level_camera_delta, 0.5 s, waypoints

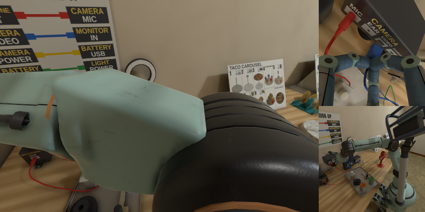R -308 287 313, -11 74 66, 87 -26 43, 0, tips 0 -11 133, 5 1 131, -6 7 133. Base. Camera 487, 0 56 83, 100 0 0

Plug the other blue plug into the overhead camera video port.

R505512513500500500499t500506496i494498496m508491493 B500500500
